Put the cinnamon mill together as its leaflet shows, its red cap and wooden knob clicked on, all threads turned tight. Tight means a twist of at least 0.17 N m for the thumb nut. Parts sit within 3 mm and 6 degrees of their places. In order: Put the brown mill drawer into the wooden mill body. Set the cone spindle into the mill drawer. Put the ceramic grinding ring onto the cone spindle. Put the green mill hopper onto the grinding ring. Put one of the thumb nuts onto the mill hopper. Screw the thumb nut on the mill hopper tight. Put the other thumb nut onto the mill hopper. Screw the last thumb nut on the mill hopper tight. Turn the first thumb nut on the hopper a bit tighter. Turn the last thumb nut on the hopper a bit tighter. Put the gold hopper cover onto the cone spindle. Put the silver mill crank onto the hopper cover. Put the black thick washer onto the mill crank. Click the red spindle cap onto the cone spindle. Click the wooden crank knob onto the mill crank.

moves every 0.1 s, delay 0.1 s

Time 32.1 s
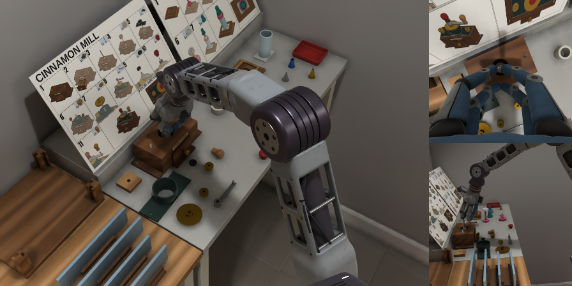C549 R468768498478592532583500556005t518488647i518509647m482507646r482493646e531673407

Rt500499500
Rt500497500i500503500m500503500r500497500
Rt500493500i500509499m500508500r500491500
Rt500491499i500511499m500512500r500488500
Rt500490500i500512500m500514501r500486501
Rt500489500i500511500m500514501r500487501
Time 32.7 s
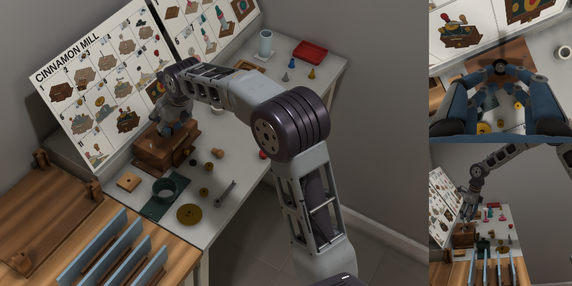C549 R468768498478592532583500556020t518481647i518517646m482514646r482486646e531673407

Rt500489500i500511500m500513500r500487500
Rt500489500i500512500m500512500r500488500
Rm500509500r500491500
Rt500497500
hold
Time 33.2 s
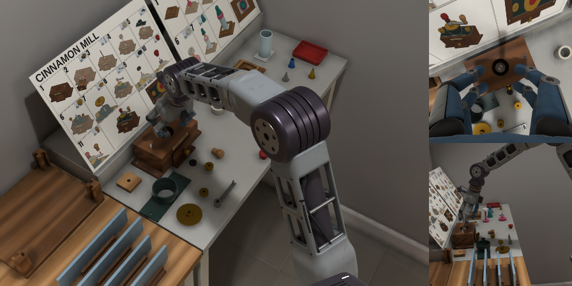C549 R468768498478592532583500556053t518465647i518533647m482533646r482467647e531673407

R500498500
R500490500
R501480501
R505473507500501500500
R511473515499504500500
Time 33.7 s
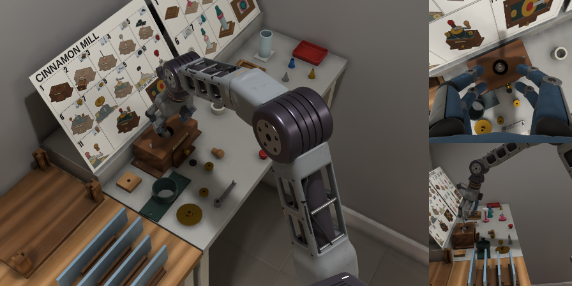C549 R469762499478592532583500556055t518464647i518535647m482535647r482465647e532672406

R520485530498507499500
R529500542497511499500
R533513549496514499500
R534518548496515499500
R533522547497516499500
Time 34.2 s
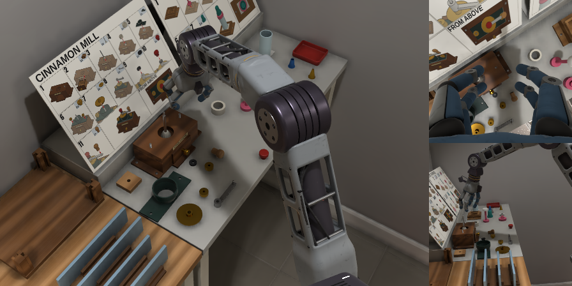C549 R482760517485594530591502541055t518464647i518535647m482535647r482465647e533676415

R533523546498516498500
R531526545498515498500
R528528541498513499500
R524526534499510499500
R519524526499507499500
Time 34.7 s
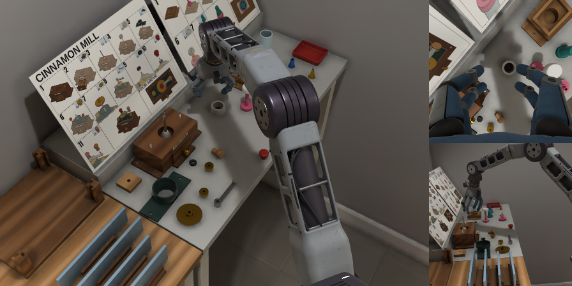C549 R498773539494596528599502516055t518464647i518535647m482535647r482465647e533689434

R511520516500504499500
R505516507
R500508502501501500500
R500504500
hold
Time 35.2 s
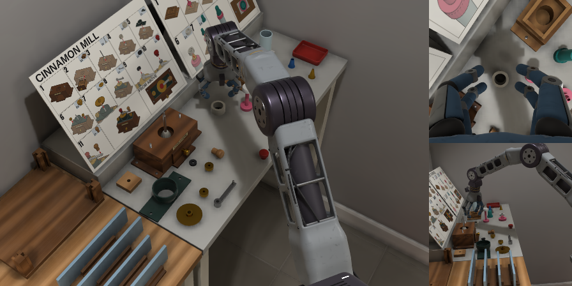C549 R502781545496596528599501511055t518464647i518535647m482535647r482465647e534696441

hold
R499507500
R499516500
R499521500
R500519500
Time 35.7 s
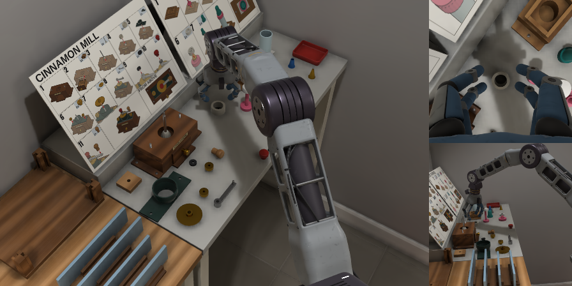C549 R502784545496596528599501511055t518464647i518535647m482535647r482465647e533697442

R500517500
R500515500
R500509500
hold
hold
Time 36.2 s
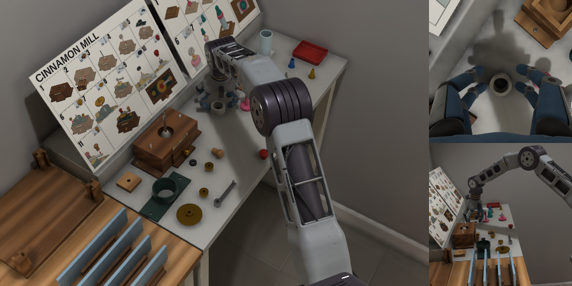C549 R502792545496596528599501511055t518464647i518535647m482535647r482465647e533699444

hold
Rm500491500r500509500
Rm500490502r500510502
Rm500482496r500518496
Rm500482495r500518495
Rm500482495r500518495
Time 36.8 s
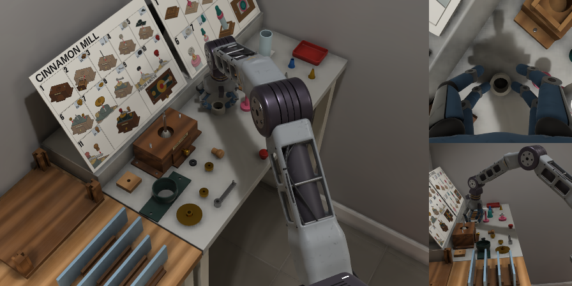C549 R502792545496596528599501511055t518464647i518535647m482527647r482473647e533699444

Rm500482495r500518495
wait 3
R500495500
R499488500
R496476496500498500500
R491466491499496500500
R481459481499492500500
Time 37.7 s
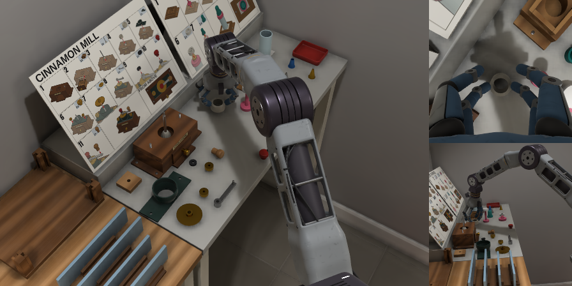C549 R502787545496596528599501511055t518464647i518535647m482527647r482473647e533697442

R472458471499489500500
R465459464500486500500
R464462463500485500500
R462465462500484500500
R461467460499484500500
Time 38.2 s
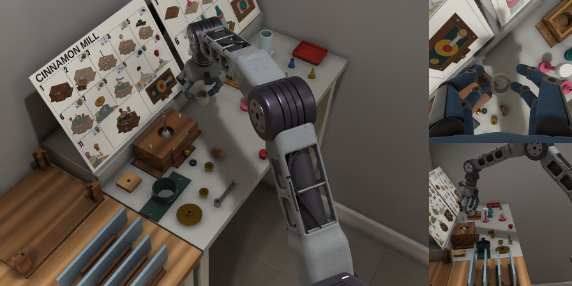C549 R487766530491596527595500531055t518464647i518535647m482527647r482473647e530686429

R460470459500485500500
R461474460500487500500
R465486465500490501500
R472501472500493501500
R484519484500496500500
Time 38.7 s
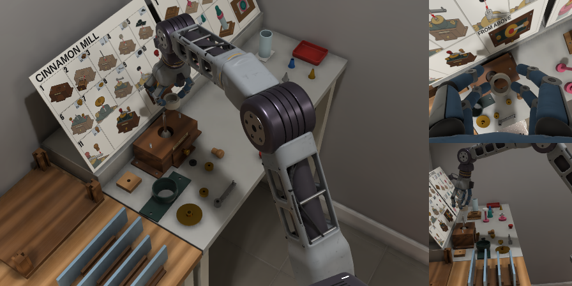C549 R467753510485596524585500553055t518464647i518535647m482527647r482473647e527679416

R494531494
R500539500
R501536500
R501529500
R500521500
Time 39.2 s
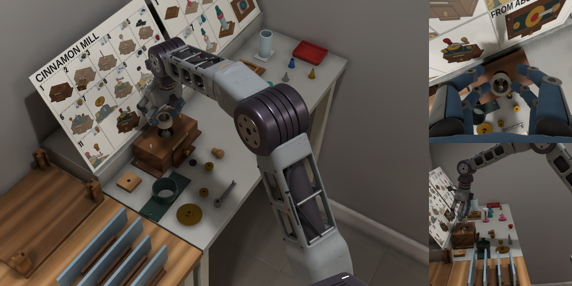C549 R463767506484596524583500556055t518464647i518535647m482527647r482473647e524680417

R500511500
hold
hold
hold
R501501500500500501500
R501503500
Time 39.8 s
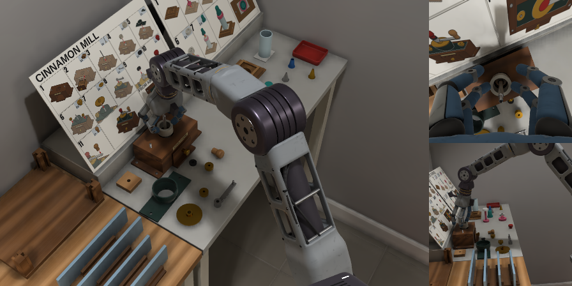C549 R463773506484596524583500556055t518464647i518535647m482527647r482473647e523681418

R501504500500500501500
R500504500
R500504500
R500504500
hold
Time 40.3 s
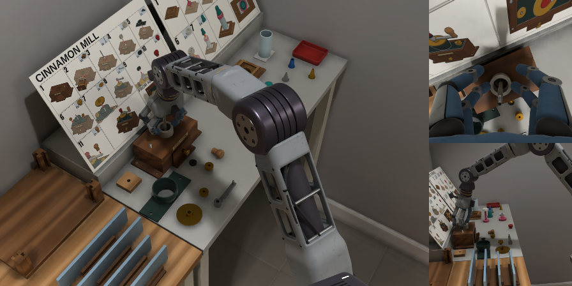C549 R463775506483596524583501556055t518464647i518535647m482527647r482473647e523681418

hold
hold
R500504500
R500507500
R500506500
hold
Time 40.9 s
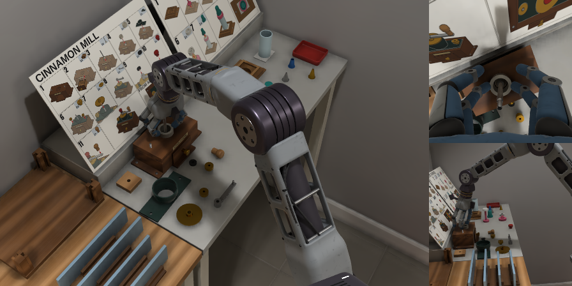C549 R463777506483596524583501556055t518464647i518535647m482527647r482473647e523682419

hold
Rm500491498r500509498
Rm500499500r500501500
R500498500t500499500m500501500r500499500
R500493500
R500488500t500501500i500499500
R500487500t500502500
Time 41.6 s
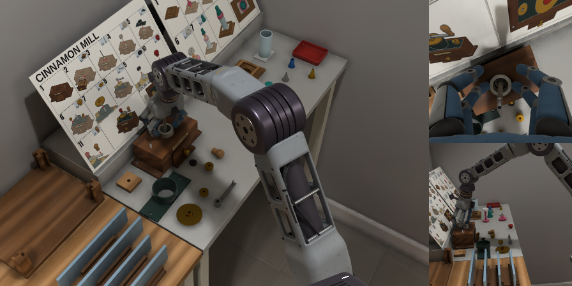C549 R463776506483596523583501556056t518463646i518535647m482528647r482471647e523682419

R500491500t500503500i500498500m500501500r500499500
Rm500505500r500496500
Ri500499500r500495500
Rm500504500
hold
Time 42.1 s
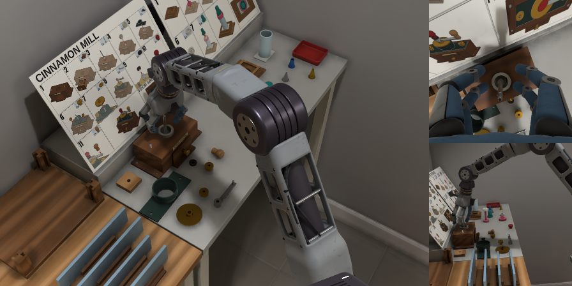C549 R463773506483596524583501556051t518466647i518534647m482532647r482468647e524681418

Rt500497500i500503500m500505500r500495500
Rt500493500i500507500m500508500r500492500
Rt500490500i500510500m500510500r500490500
Rt500489500i500511500m500511500r500489500
Rt500489500i500512500m500512500r500488500
Rt500489500i500512500m500512500r500488500
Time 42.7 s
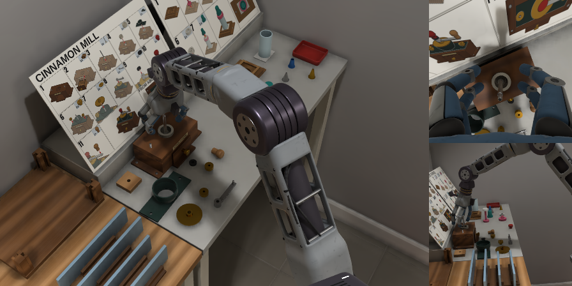C549 R463773506483596524583501556070t518456647i518543647m482543647r482457647e524681418

Rt500489500i500512500m500512500r500488500
Rt500489500i500511500m500511500r500489499
Rt501489500i500511500m500511500r500489499
R500497499t501505500i500497499m500497499r500502499
R500489497t500513500i500490500m500490500r500509500
